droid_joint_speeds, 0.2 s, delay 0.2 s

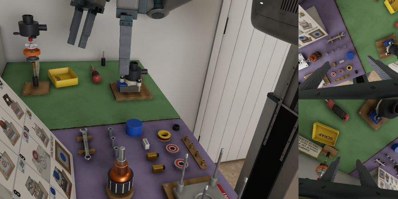R joints 35 48 -24 107 65 -91 3, 628 -342 192, 31 28 -91, -51 86 9, 54. L joints 94 10 -98 102 92 -82 77, 524 -58 238, 0 0 -100, -26 -96 0, 128. Torso joints 871. Base. Camera 683 579 484, -31 -82 -48, -95 30 10

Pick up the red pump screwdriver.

[-0.19, -0.02, 0.17, -0.04, -0.09, -0.17, 0.98, 0.58, 0.00, 0.00, 0.00, 0.00, 0.00, 0.00, 0.00, 0.00, 0.000, 0.000, 0.000, 0.00]
